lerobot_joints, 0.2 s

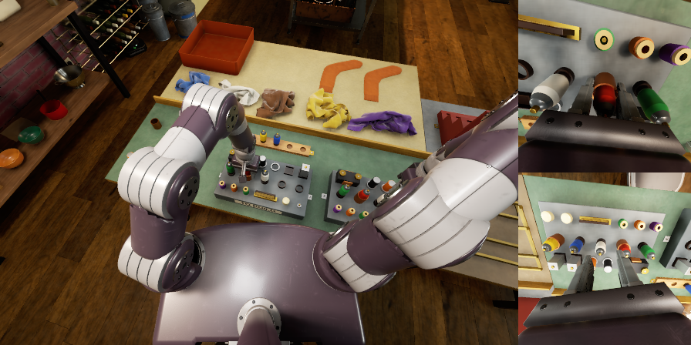R joints 52 12 34 106 0 28 -52, 266 -451 231, 1 -1 -100, -1 100 -1, 41. L joints -22 38 41 83 -1 17 7, 413 46 86, 2 0 -100, 27 96 0, 38. Torso joints 810. Base. Head 0 62. Camera 1 -2 867, 47 0 -88, 0 -100 0
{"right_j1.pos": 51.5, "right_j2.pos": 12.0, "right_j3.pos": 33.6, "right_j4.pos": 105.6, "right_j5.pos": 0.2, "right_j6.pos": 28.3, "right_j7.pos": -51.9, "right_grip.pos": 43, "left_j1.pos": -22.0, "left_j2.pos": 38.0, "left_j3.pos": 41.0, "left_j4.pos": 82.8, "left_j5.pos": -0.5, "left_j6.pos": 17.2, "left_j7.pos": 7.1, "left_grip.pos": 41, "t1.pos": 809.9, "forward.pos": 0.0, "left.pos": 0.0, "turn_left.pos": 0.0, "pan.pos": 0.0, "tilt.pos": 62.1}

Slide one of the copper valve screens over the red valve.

{"right_j1.pos": 51.3, "right_j2.pos": 11.9, "right_j3.pos": 33.3, "right_j4.pos": 105.5, "right_j5.pos": 0.0, "right_j6.pos": 28.7, "right_j7.pos": -51.7, "right_grip.pos": 43, "left_j1.pos": -22.0, "left_j2.pos": 39.6, "left_j3.pos": 41.3, "left_j4.pos": 81.8, "left_j5.pos": -0.5, "left_j6.pos": 17.0, "left_j7.pos": 7.3, "left_grip.pos": 31, "t1.pos": 808.3, "forward.pos": 0.0, "left.pos": 0.1, "turn_left.pos": 0.0, "pan.pos": -0.1, "tilt.pos": 62.1}
